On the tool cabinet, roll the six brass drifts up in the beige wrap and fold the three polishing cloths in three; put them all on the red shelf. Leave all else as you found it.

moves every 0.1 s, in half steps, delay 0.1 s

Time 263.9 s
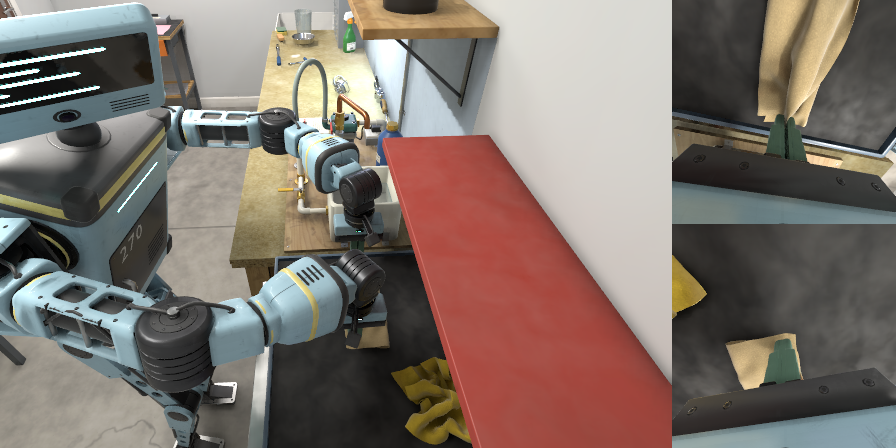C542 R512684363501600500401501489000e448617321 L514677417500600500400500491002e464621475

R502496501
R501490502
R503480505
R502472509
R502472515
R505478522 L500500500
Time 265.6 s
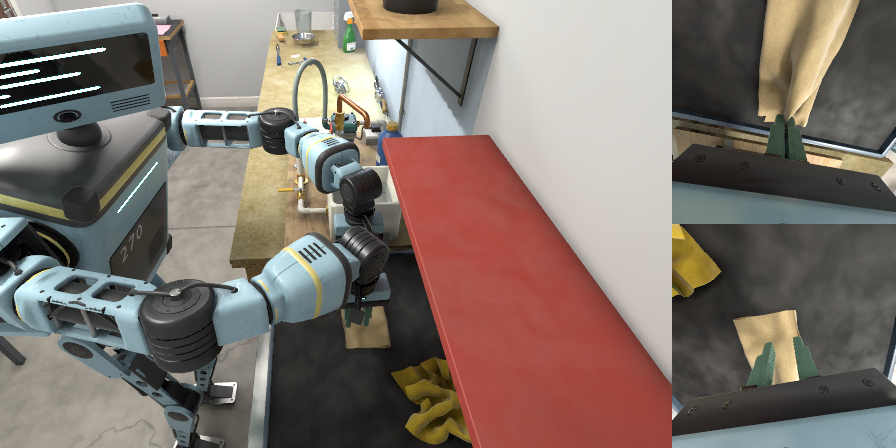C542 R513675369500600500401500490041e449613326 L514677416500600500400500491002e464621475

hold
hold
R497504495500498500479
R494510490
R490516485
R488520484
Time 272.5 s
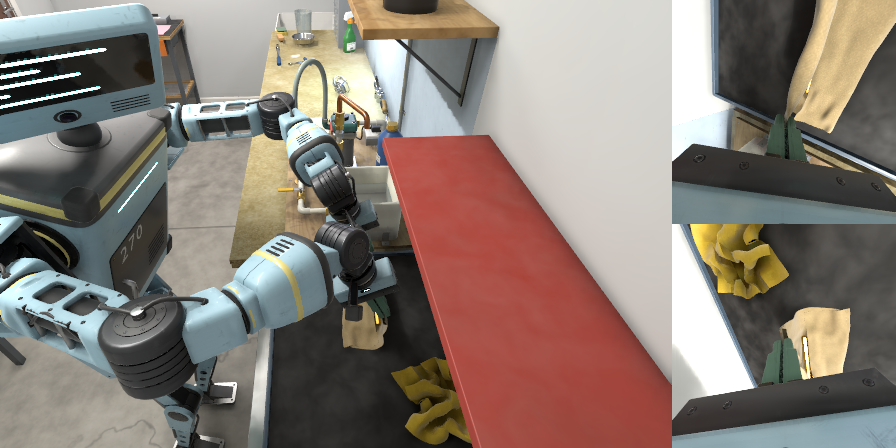C542 R526661366542591503410542492002e444607315 L522668417542590503410543492002e464614483

R498490501 L502490501
R498492499 L502492501
R500494500 L500496500
hold
hold
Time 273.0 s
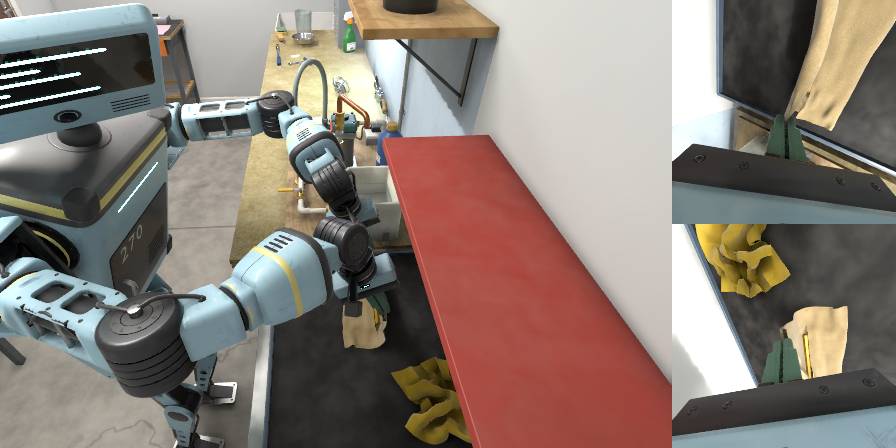C542 R526658366542591503409542492002e444606315 L522666417542590503410543492002e463613483

hold
hold
hold
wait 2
R498496499 L498496499
R498492499501500498500 L498492501
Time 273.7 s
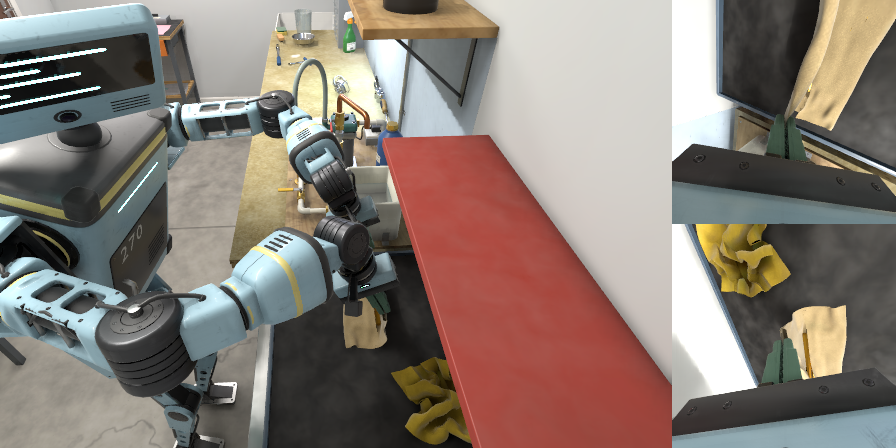C542 R526658366542591503409542492002e444606314 L522666417542590503410543492002e463613484

R496490499 L498488501
R496488499 L496488501499500502500
R496486499 L496486501
R496486499 L498486501
R496490499 L498488501
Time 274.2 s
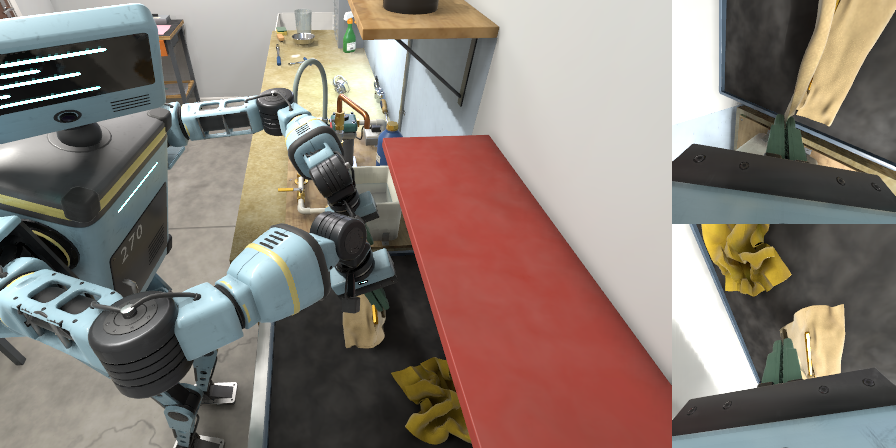C542 R525655366542591503410542492002e443604313 L521663417542591503409542492002e463612484

R498490499 L496490501
R498492499 L498492499
R498494499 L500494500498500499500
L500496500
hold
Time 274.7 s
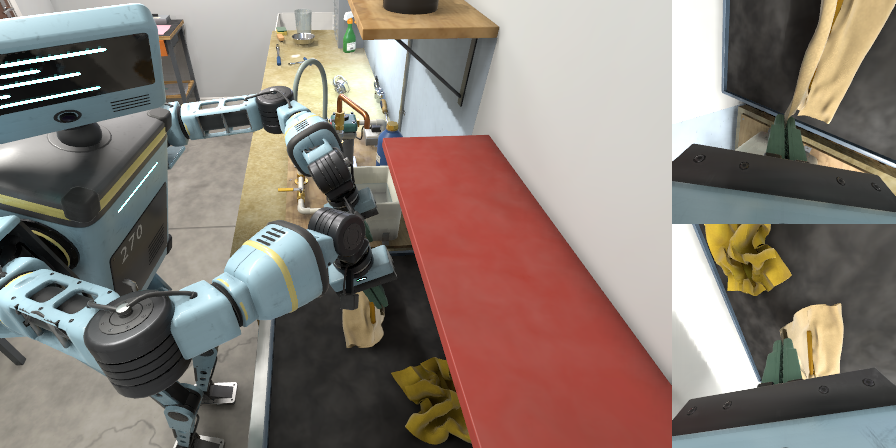C542 R524653366542591503410542492002e443603313 L521661417542591502410542492002e463611485

hold
hold
hold
hold
hold
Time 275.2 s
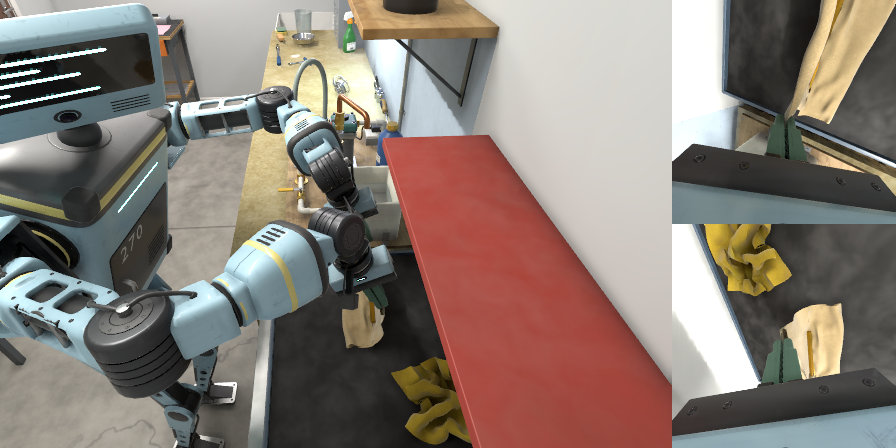C542 R524653366542591503410542492002e443603313 L521661417542591502410542492002e463611485

hold
hold
R498496499 L498498501
R498494499 L496494501
R496492499 L496492501
R494492500 L494490500
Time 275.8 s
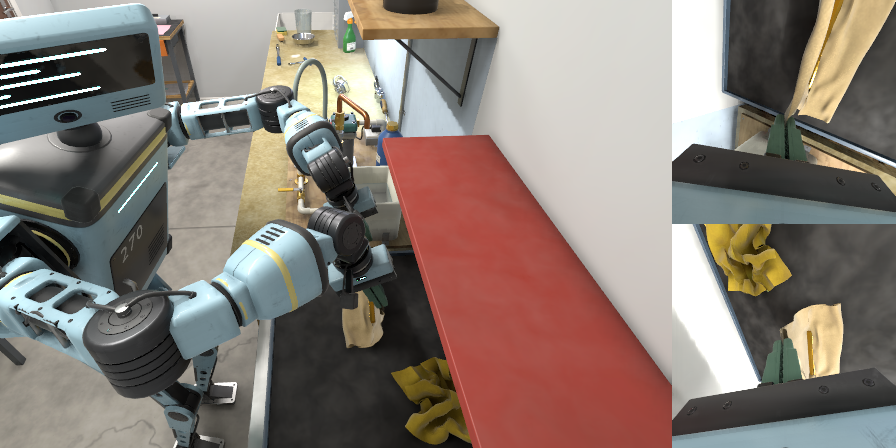C542 R524652366542591503410542492002e442603313 L520660417542591502410542492002e463610485

R494490500e495488497 L493490502
R494488500500498500500 L493490502502498499500
R494490498 L494492500
R496492499 L494492498
R496494499 L496494501
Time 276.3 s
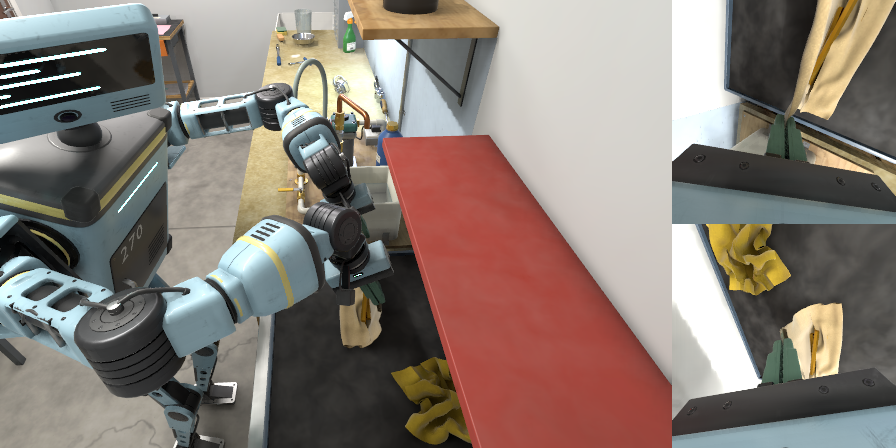C542 R522650366542591503410542491002e441601312 L519658418542591503410542492002e463609486

L498496501
hold
R500498500 L500498500
hold
hold
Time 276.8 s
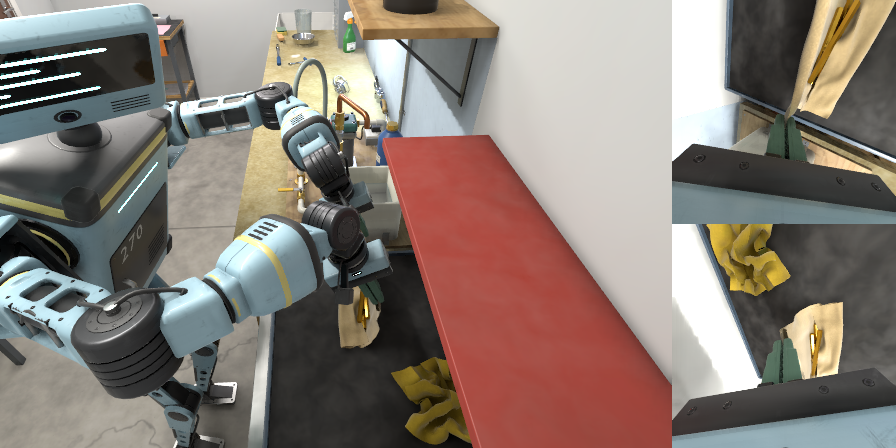C542 R522649366542591503410542491002e441600312 L518657418542591503410542492002e463609486

hold
hold
hold
hold
hold
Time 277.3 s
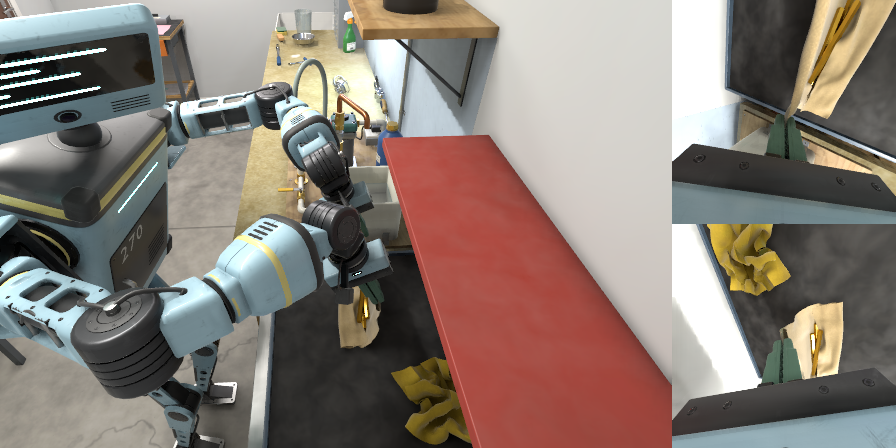C542 R522649366542591504410542491002e441600312 L518657418542591503410542492002e463609486

hold
hold
L498498499
R498498499 L496496501
R496496501 L494494500
R494494500 L494492500
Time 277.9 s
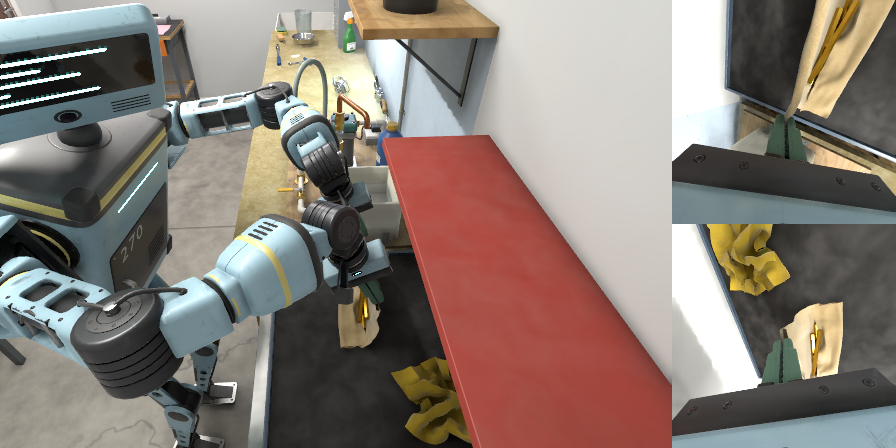C542 R521649366542591504410542491002e441600312 L517656418542591503410542492002e463608486

R494494498 L494492500500502500500
R494496498500502500500 L494492498
R496498499 L494494498
R496498499 L494494498
R496498499 L496494501
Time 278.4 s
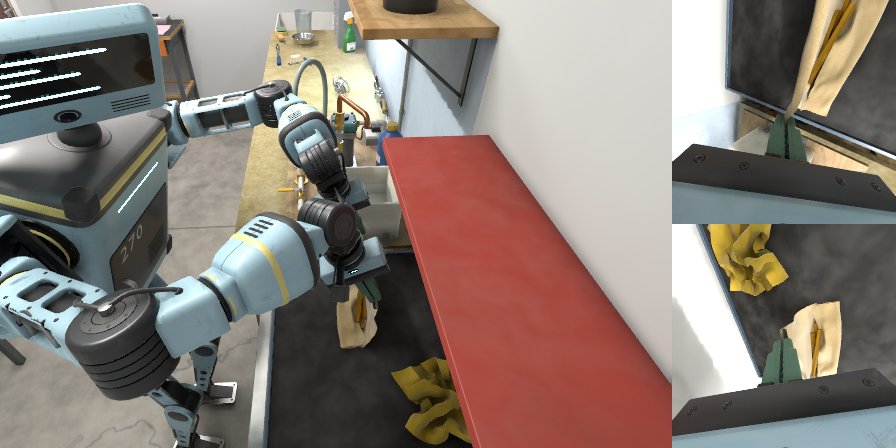C542 R520648366542591503410542492002e441600311 L516655418542591503410542492002e462608487

hold
R498498499
hold
hold
hold
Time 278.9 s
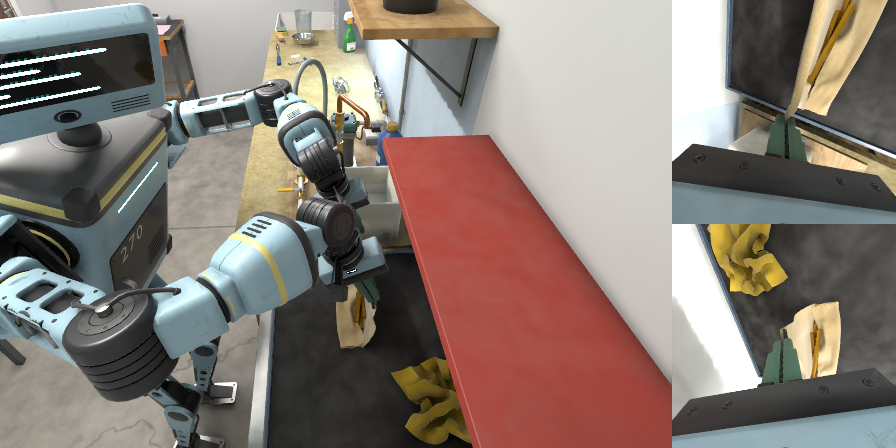C542 R520648365542591503410542492002e440599310 L516654418542591503410542492002e462607487

hold
hold
hold
R510502501499500498500 L506502500501500498500
R520506503500500494500 L515504500499500496500e501498496
R528510503500500492500 L522508502500500492500e501498498
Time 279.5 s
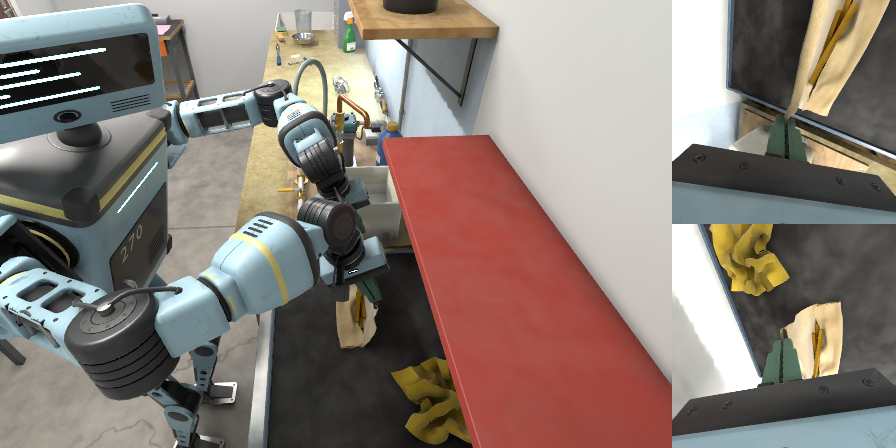C542 R522648366544590503411544492002e441600311 L517655418543590503410543492002e462607486

R532510502501500490500 L526508503501500490500
R537510501501500490500 L529510501501500490500
R537510501501500488500 L531510502501500490500
R536514503501500488500 L532512502501500490500
R536516503501500490500 L531512502499500489500
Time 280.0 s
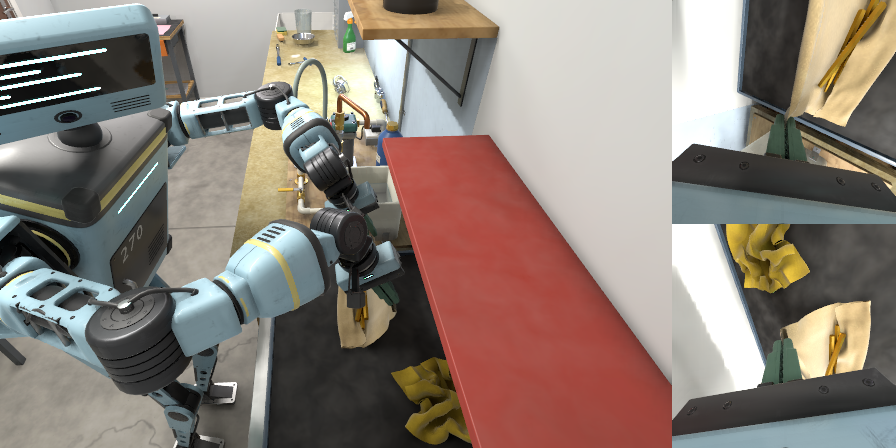C542 R531651366552585503415552492002e443603315 L525658418551586504415551493002e463609485

R536518503500500492500 L528514503499500489500
R534520503501500490500 L528516503500500492500
R532520502501500490500 L529518501500500492500
R533520500500500492500 L527516501500500492500
R533524500500500492500 L527516501501500490500
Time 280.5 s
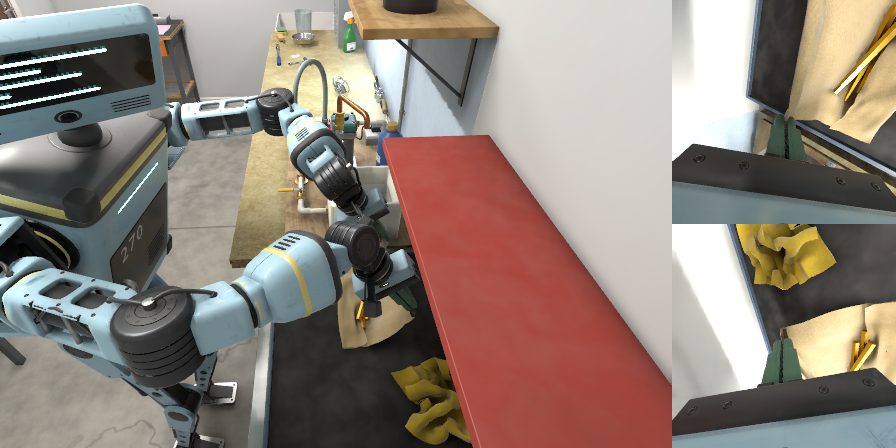C542 R541657367559581504419559492002e446608319 L533662419558581503419558493002e463613484

R531524502500500492500 L526520503500500492500
R527528501500500494500 L524522502502500494500
R527528501502500494500 L522522502502498494500
R524530502 L520524501
R522530502499500496500 L518526501499500496500e500510492
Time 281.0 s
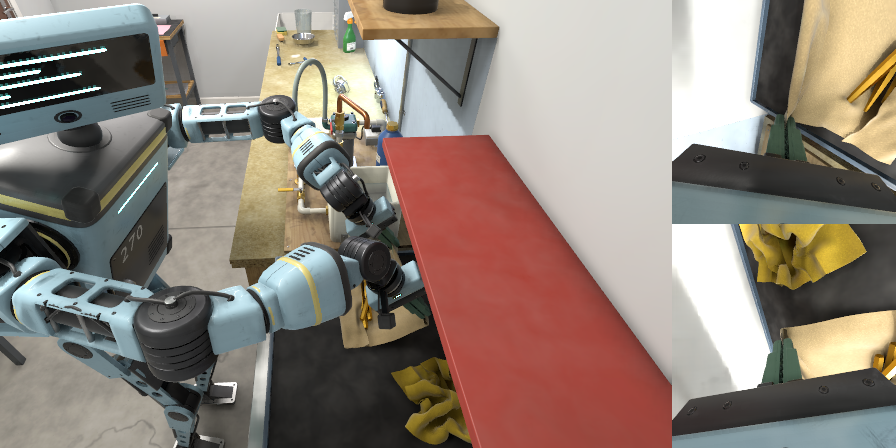C542 R548664367563578504423563493002e449614324 L539668419562578505422562492002e464617481

R520532501499500496500 L518526501
R518534501 L516526502501500496500
R516538500 L514530502
R514534502501500498500 L514528502
R510530501 L512524501
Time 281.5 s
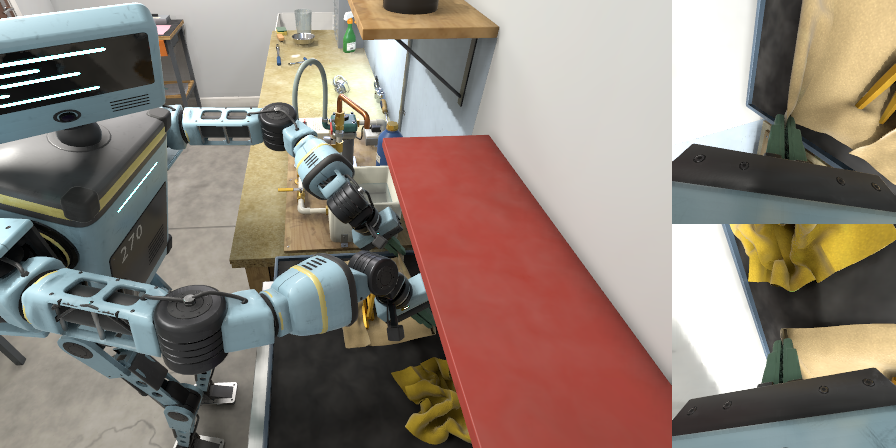C542 R553674368564577504424564493002e450621329 L544675419564577505424564493002e464621479

R508526500 L508522500
R506522500 L506516500
R506514500 L504512501
R504506501
hold
